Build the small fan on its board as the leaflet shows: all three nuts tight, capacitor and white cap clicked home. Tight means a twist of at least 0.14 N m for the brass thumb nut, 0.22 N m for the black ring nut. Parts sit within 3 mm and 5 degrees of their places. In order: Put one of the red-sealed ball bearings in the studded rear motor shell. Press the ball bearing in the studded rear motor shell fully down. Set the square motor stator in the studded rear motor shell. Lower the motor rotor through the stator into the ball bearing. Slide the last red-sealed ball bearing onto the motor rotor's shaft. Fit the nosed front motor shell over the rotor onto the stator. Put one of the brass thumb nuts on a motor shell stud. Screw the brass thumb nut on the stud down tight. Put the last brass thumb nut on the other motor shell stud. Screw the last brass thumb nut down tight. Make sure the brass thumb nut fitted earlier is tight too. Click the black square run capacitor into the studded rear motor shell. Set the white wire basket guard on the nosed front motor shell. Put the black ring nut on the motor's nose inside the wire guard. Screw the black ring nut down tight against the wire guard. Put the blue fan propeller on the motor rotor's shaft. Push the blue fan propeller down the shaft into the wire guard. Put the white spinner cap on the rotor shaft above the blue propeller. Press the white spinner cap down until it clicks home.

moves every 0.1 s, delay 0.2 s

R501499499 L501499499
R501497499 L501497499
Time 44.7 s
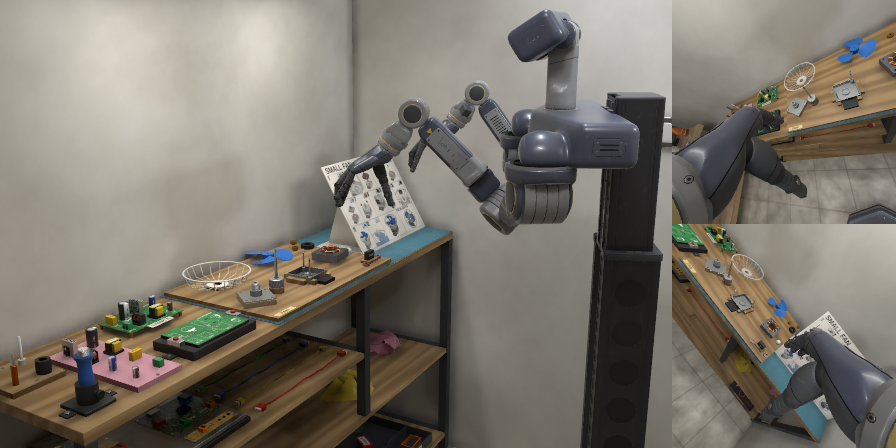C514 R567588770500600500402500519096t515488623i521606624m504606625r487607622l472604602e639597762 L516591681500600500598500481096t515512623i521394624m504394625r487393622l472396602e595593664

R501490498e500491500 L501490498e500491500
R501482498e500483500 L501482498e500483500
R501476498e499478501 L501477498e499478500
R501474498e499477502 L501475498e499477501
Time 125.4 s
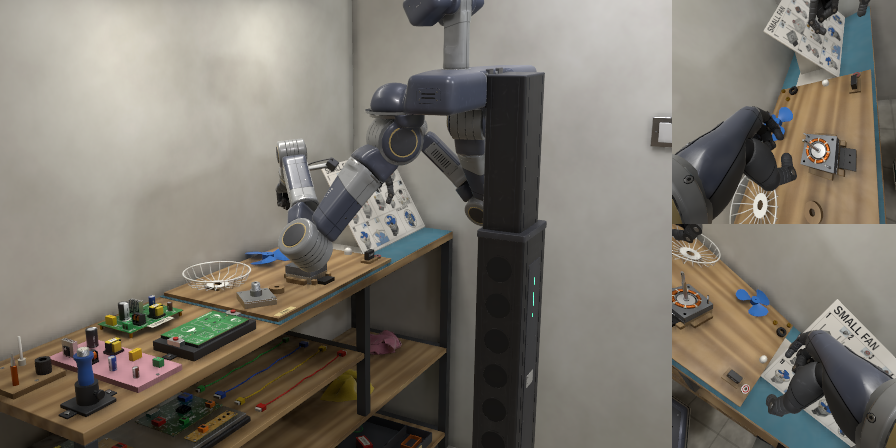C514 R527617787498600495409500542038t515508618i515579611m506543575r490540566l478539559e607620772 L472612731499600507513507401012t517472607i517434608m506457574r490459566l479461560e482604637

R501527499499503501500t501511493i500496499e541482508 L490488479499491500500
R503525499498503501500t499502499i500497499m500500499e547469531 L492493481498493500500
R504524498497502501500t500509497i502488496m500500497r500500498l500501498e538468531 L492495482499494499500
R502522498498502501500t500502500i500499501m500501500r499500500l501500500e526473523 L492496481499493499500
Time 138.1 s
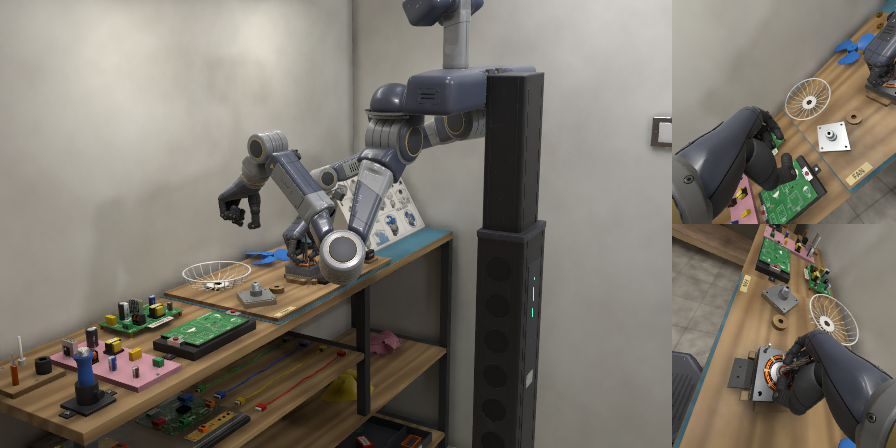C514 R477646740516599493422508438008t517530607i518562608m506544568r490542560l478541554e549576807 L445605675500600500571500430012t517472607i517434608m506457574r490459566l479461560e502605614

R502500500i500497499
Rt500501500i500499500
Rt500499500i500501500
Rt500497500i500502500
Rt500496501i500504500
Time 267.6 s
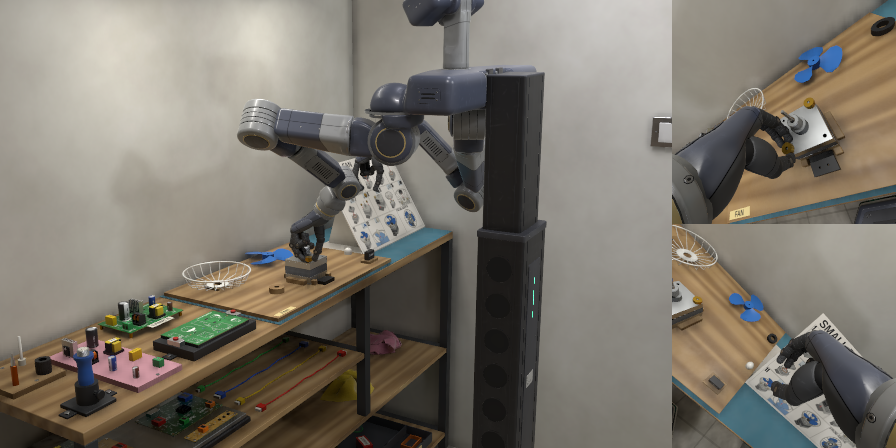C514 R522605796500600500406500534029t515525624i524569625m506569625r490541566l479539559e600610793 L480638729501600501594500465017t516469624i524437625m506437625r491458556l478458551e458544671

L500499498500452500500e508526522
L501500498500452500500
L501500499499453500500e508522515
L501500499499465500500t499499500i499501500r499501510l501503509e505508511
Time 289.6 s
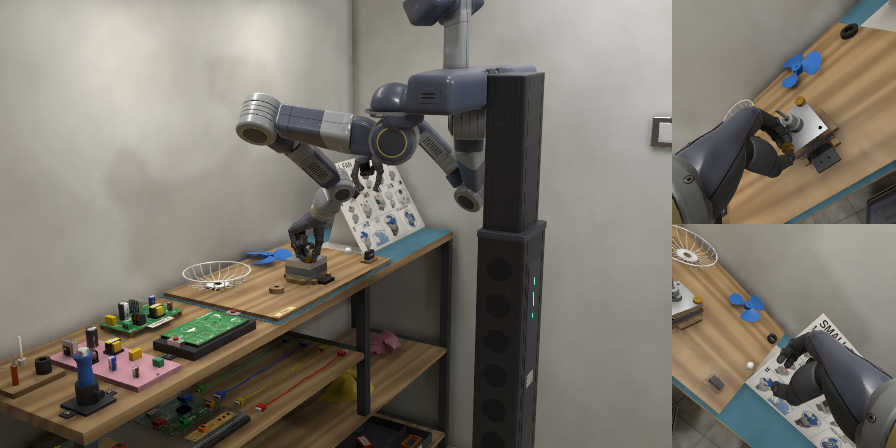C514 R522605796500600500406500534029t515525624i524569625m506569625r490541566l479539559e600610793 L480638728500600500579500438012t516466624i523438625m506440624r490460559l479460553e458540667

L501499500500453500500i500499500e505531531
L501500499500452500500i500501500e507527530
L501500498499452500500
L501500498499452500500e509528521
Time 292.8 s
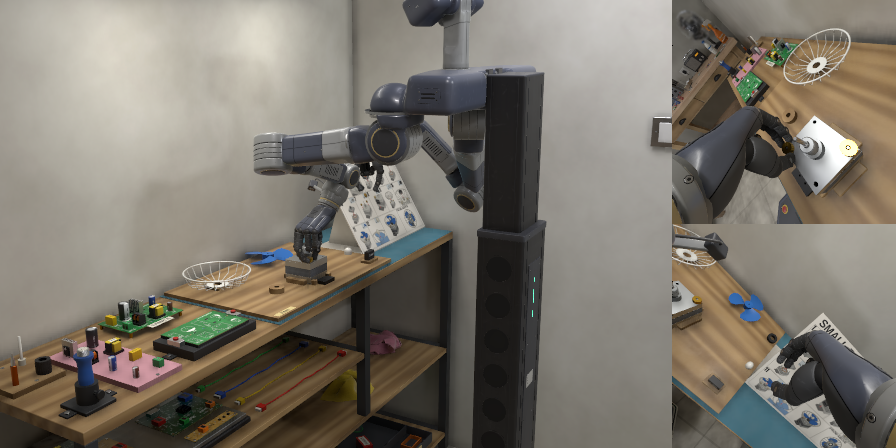C514 R522605796500600500406500534029t515525624i524569625m506569625r490541566l479539559e600610793 L480638729501600500580500560015t516468624i524438625m507438625r490460565l479461559e462562686

L500499499500547500500t501481493i499510496r500500497l501500498e492473477
L500499499501547500500i499510497r500500497l501499498e493468473
L500499500501547500500t500487496i499506498m500505498l501499498
L500499500501544500500i499506498r500500497l500500498e497473467
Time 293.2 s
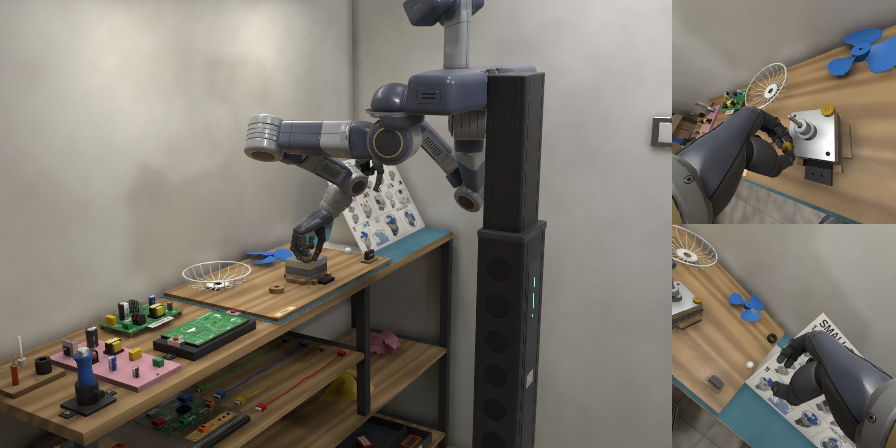C514 R522605796500600500406500534029t515525624i524569625m506569625r490541566l479539559e600610793 L480638728501600499600499492011t516466624i523439625m506440624r491460562l479461556e459551678

L501499500501527500500l500500498
L501499500500509500500t499488496i499505498m500504498r499499497l500500498
hold
L501499500
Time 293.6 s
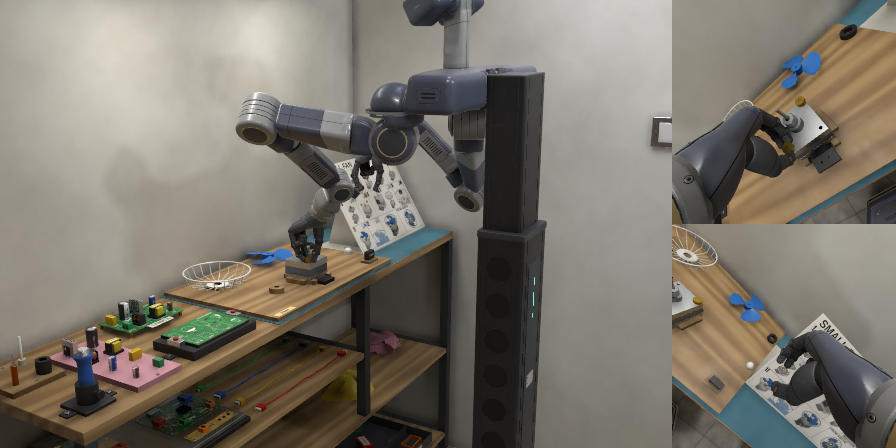C514 R522605796500600500406500534029t515525624i524569625m506569625r490541566l479539559e600610793 L480638728500600500578500437012t516466624i524439625m506440624r491460559l479460553e458540666

Lt499490497i499505499m500504499l500499499
L501499500501498500500t500497499i500502500m500501500l500499500
L501499500500493500500t500501500i500499500m500499500r500500501l500500501
L501499500500477500500t500502500i500498500m500498500e501514518
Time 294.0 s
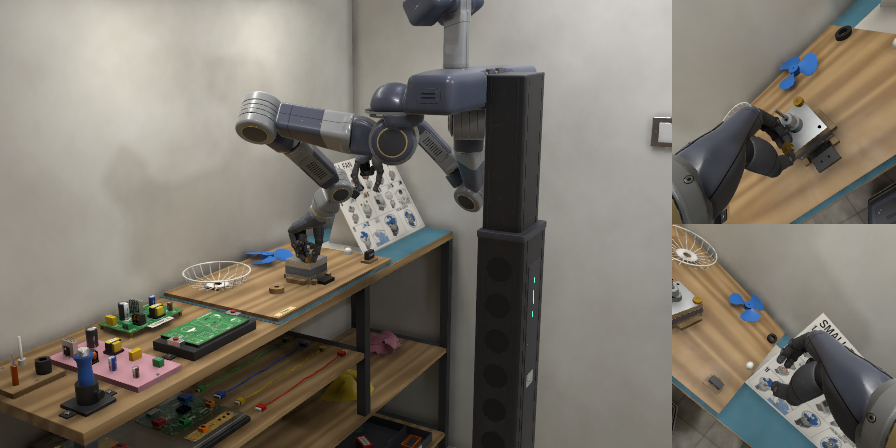C514 R522605796500600500406500534029t515525624i524569625m506569625r490541566l479539559e600610793 L480638728500600500577499437012t516466624i523439625m506440625r490459557l479460552e458540666

L501500500500461500500t500502500i500497500m500498500e503523530
L501500500500454500500i500498500
L501500499499452500500i500500499e506530528
L501500498499452500500t500501500i500501500
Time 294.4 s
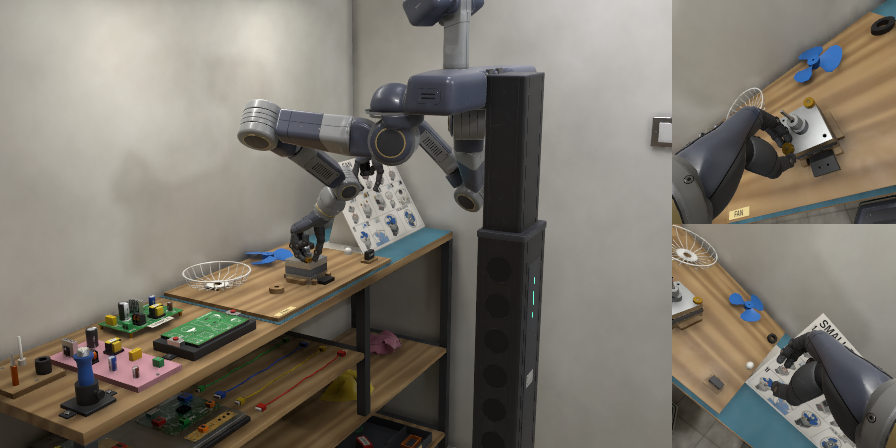C514 R522605796500600500406500534029t515525624i524569625m506569625r490541566l479539559e600610793 L480638729501600500594500466017t516469624i524437625m506438625r490459558l478460553e458546673

L501500499500453500500i500500501m500499500r500500502l500500502e508525520
L501500499500453500500i500499500r500500503
L501499499499457500500t499497500i500503500m500503500r500501508l501501506e507521511
L501500498499476500500i500502500m500502500r500501506
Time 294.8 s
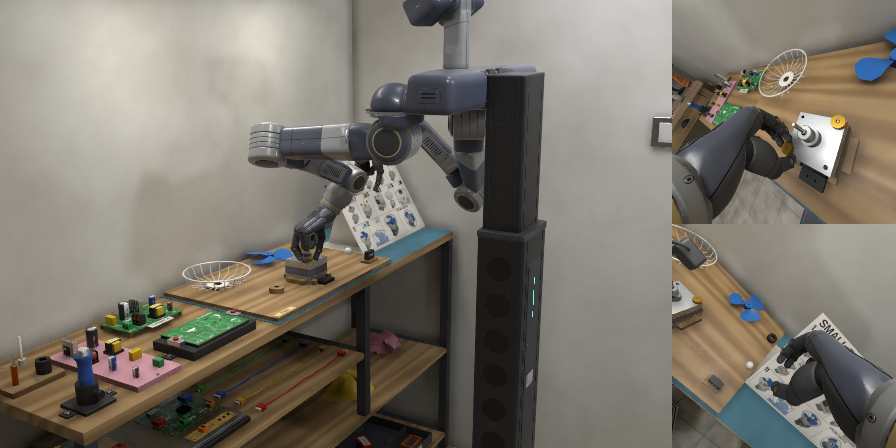C514 R522605796500600500406500534029t515525624i524569625m506569625r490541566l479539559e600610793 L480638729501600501593499538019t516470624i524436625m506437625r490459558l478460553e461558683

L500500499500498500500t500491498i499505499m500504499r500500502l501500502
L500500499501522500500t501485495i499507497m499506497r500500497l500500497
L500500499501540500500t501488496i499506498m500505498l501500497e494481491
L500499499500546501500t500488496i499508498m500505498r500500497l501500498
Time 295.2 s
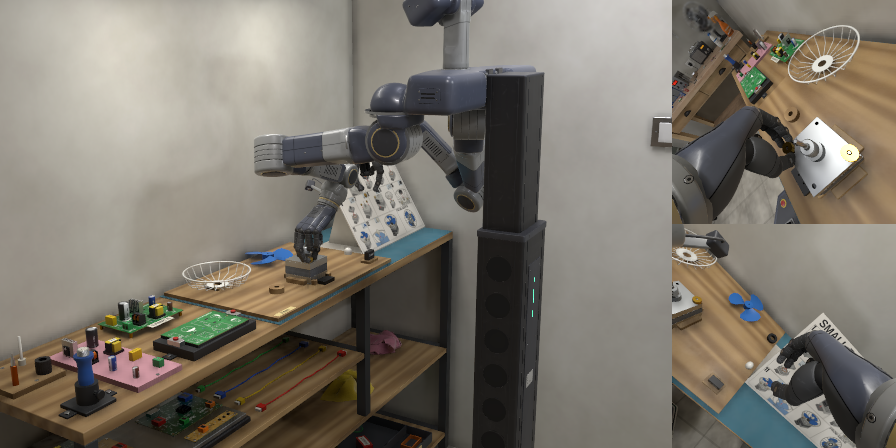C514 R522605796500600500406500534029t515525624i524569625m506569625r490541566l479539559e600610793 L480638729501600500572500569014t515467624i524438625m506439625r490460565l479461559e463564686

L499499499500547501500r500500497l501499498e492473483
L499499500501547500500t499487496i499509498m500505498l500500498
L500499500501547500500r500500497l500500498e493469473
L500499500500547500500t499484495i499508497m500505498r500499497l500500498
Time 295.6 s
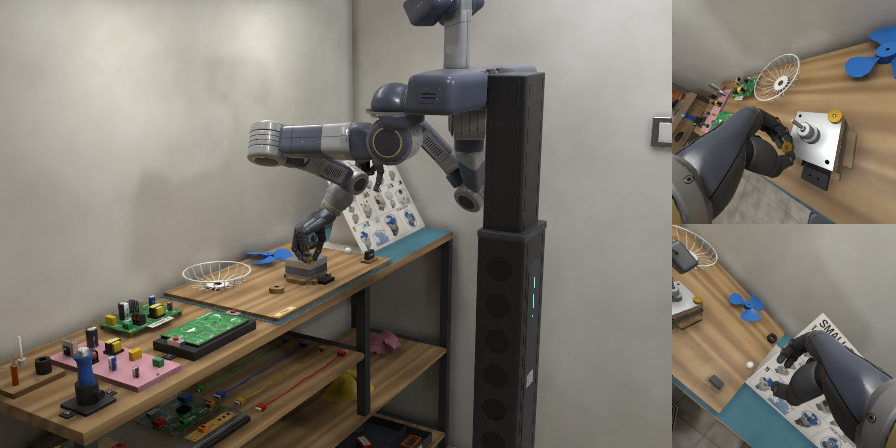C514 R522605796500600500406500534029t515525624i524569625m506569625r490541566l479539559e600610793 L480638728500600500599500510011t517466624i524439625m506441624r490460561l479460555e460554681

L501499500500544500500t499487496i499506498m500504499r500499498e497470469
L501499499501525500500t499496499i499502500m500501500r500500501l500500501
L500499499501502500500t498501500i500498501m500499500
L500500500500479499500t497503500i500498500m500498500
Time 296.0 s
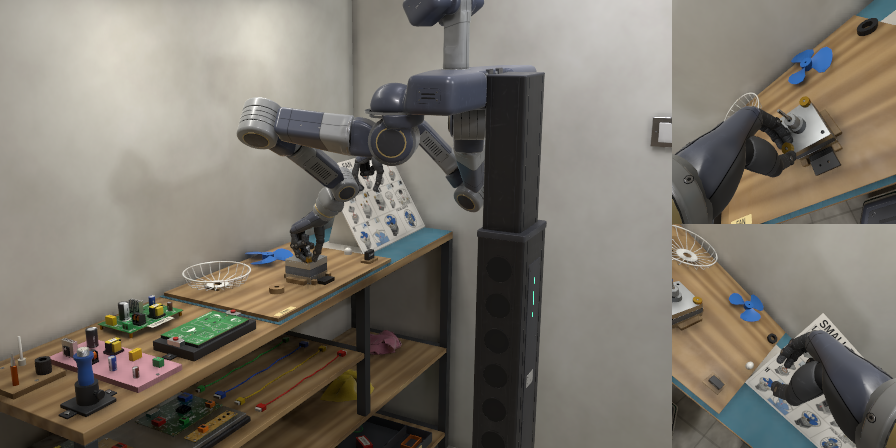C514 R522605796500600500406500534029t515525624i524569625m506569625r490541566l479539559e600610793 L480638729500600500582500443010t518466624i524440625m506441624r490460558l479460552e458541668

L500500501500461499500t497503500i500497500m500497500e502526526
L501500500500453500500e504528532
L501499499499452501500i500499500
L501500498499452500500e508528525
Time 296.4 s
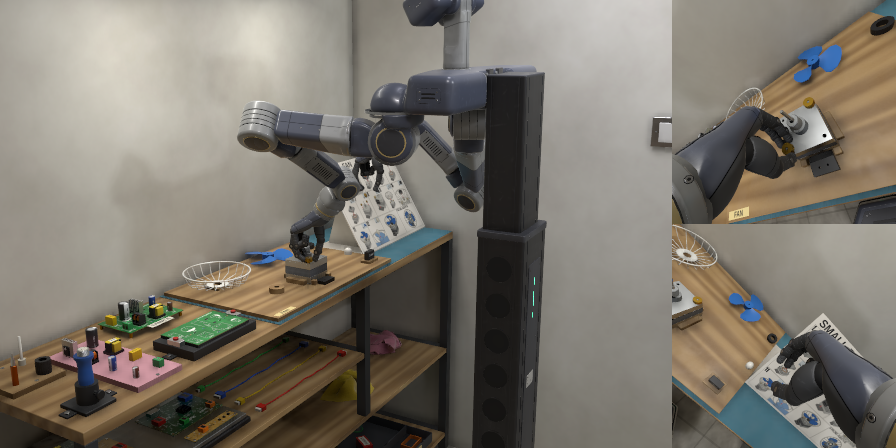C514 R522605796500600500406500534029t515525624i524569625m506569625r490541566l479539559e600610793 L480638729501600501597499474018t516470624i524436626m506438625r490460559l479460554e459550676

L501500498500453500500
L501500499500453500500t500501500i500499500m500499500r500500502l500500502e508523516
L501500499499457500500t499497501i500504500m501503501r500500507l500501506e507514514
L501499499499475500500t499496499i499504499m501501500r500500506l500501505
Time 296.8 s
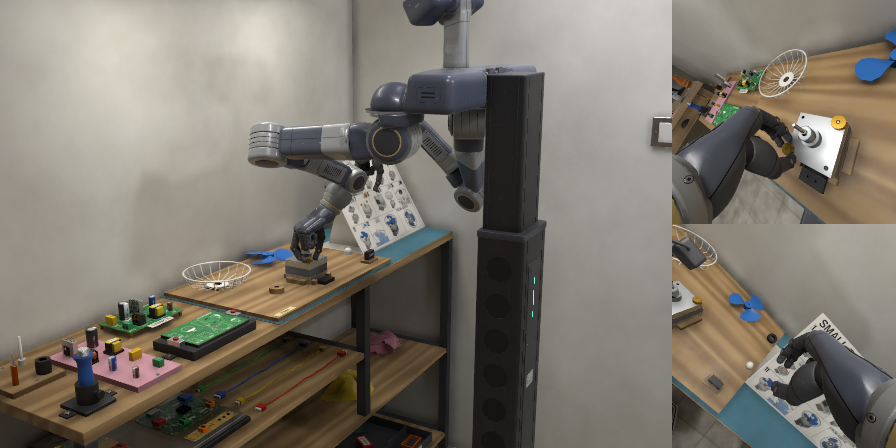C514 R522605796500600500406500534029t515525624i524569625m506569625r490541566l479539559e600610792 L480638729501600501589499546018t516470624i524436626m506437625r490460560l478460554e462561684

L500499499500498500500t499498500i500503500m500502500
L500500499501522500500t500495498i500503499m500502499e498489498
L500500499501539500500t501489497i499506498m500505498r500499498l501499498
L501499499500546500500t501482494i498509497m500508497r500500497e492477486
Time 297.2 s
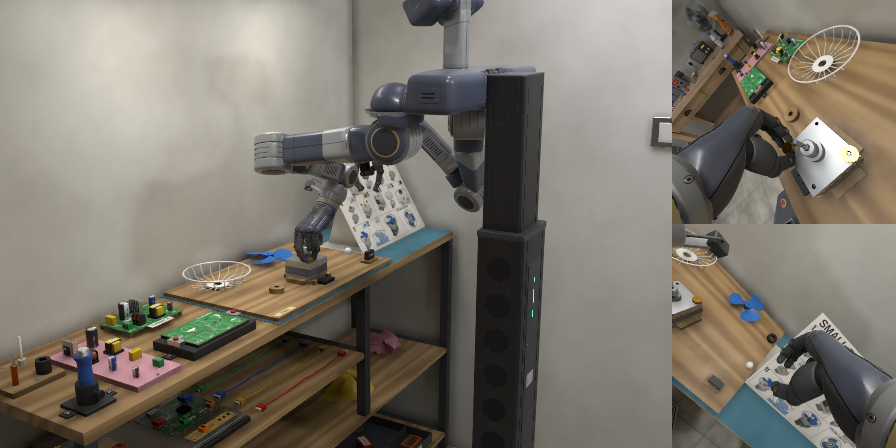C514 R522605796500600500406500534029t515525624i524569625m506569625r490541566l479539559e600610793 L480638729501600500572500569015t515468624i524438626m506438625r490460566l478461559e463563686

L500499499500548500500t500486496i499507498m500506498l501499497e493473483
L500499499501548500500t498487496r500500497
L500499499501547500500t498488496m500504498r500500497l500500498e494472473
L500499499501547500500t496489496r500500497l500500498
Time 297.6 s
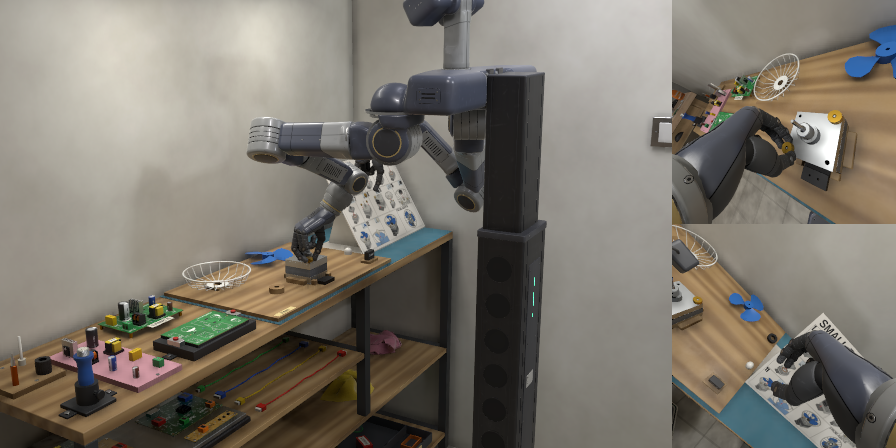C514 R522605796500600500406500534029t515525624i524569625m506569625r490541566l479539559e600610793 L480638729501600500600499501011t518466624i524440625m506441624r491460563l479460557e459550678

L501499499500544500500t495491497i499505498m500503499r500500497l500500498
L501499499500527500500t493490497l500499498
Lt493490497m500505498r499499497l500499498
L500500499501501500500t492490496m500506497l500499498
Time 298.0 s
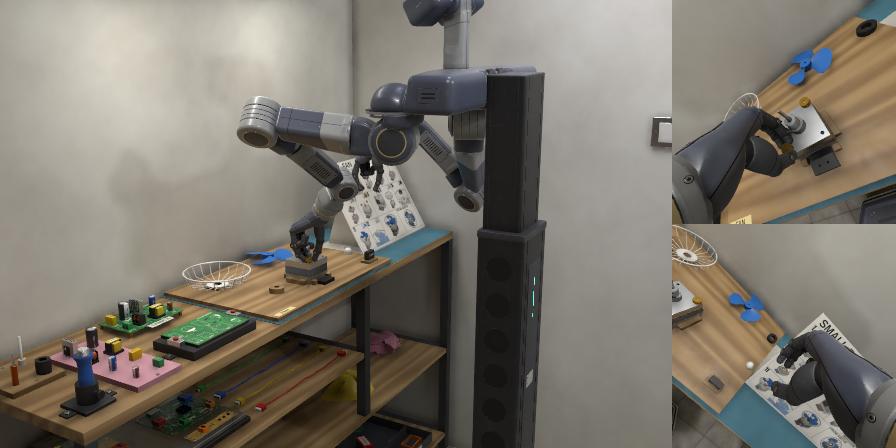C514 R522605796500600500406500534029t515525624i524569625m506569625r490541566l479539559e600610793 L480638729501600500582499443010t520465624i524441625m506440625r491460560l479460554e458541668

Lm500505498l500499498
Lt491491497r500499499
Lt491489496m500506498
L500499499t492487495i499505498m500507497r500498499
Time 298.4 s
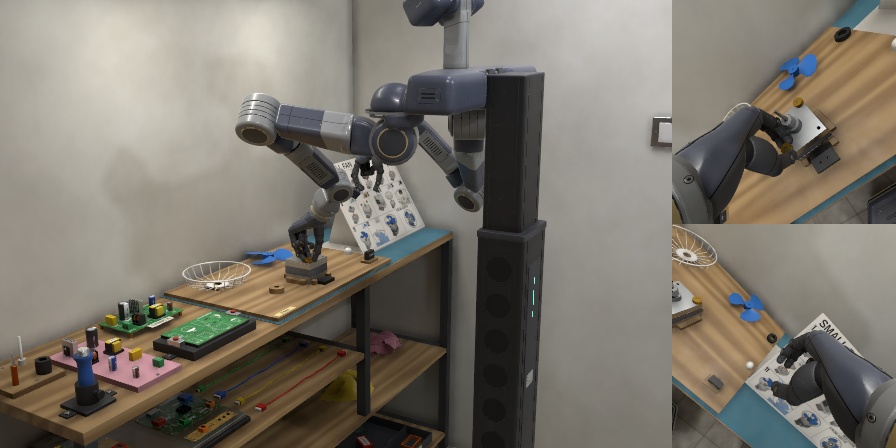C514 R522605796500600500406500534029t515525624i524569625m506569625r490541566l479539559e600610793 L480638729500600500577500436010t520465624i524441625m506439625r490459557l478458552e458540665

L500499499500499500500t499493497i499503499m500504498r500499500
L500499500500497500500t504499500i500501500m500501500r500501500
L500499500500485500500t504501500i500499500m500498500
L501500500500466500500t503502500i500497500m500497500e501523525
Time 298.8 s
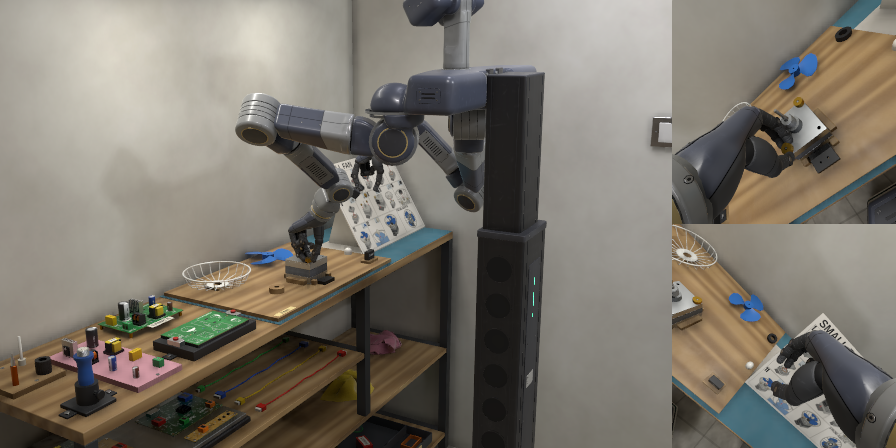C514 R522605796500600500406500534029t515525624i524569625m506569625r490541566l479539559e600610793 L480638728501600500578500437011t515466624i524440625m506439625r490458556l478458551e458541665

L501500500500453500500m500497500
L501500500500449500500e507532533
L501500499499449500500
L501499499499449500500t499501500i500499500r500501502l500501502e509530522
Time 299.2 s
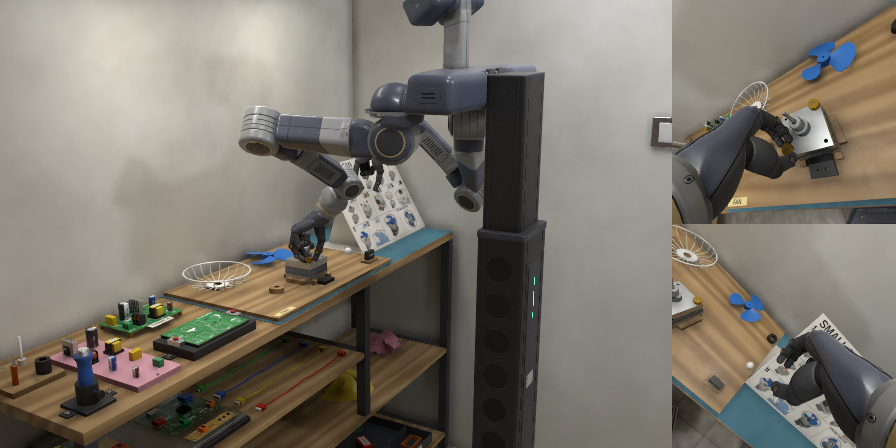C514 R522605796500600500406500534029t515525624i524569625m506569625r490541566l479539559e600610793 L480638729501600501599499487017t519469624i524438625m506436625r490459556l478458551e459553677

L502500498499461500500t497502500i500498500m500499500r500499504l500501503
L501501498500482500500r500501505l501503504
Lt497502500l501502505
L500500499r500500502l500500503
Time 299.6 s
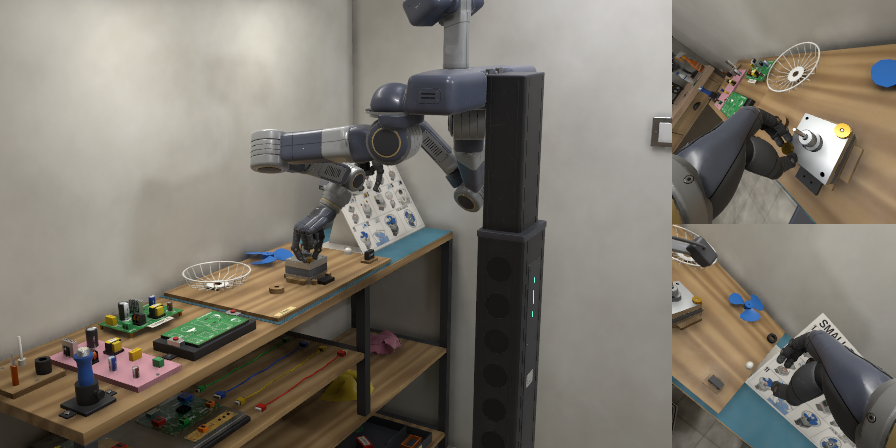C514 R522605796500600500406500534029t515525624i524569625m506569625r490541566l479539559e600610793 L480638729501600500587500549019t518470624i524436625m506436625r490459559l478459553e462563684

Lt499497501i500502501m500503501r500500505l500500504
Li500503501m500504501
Lt500496500i500504500m500505500
Lt500498499i499502499m500501499
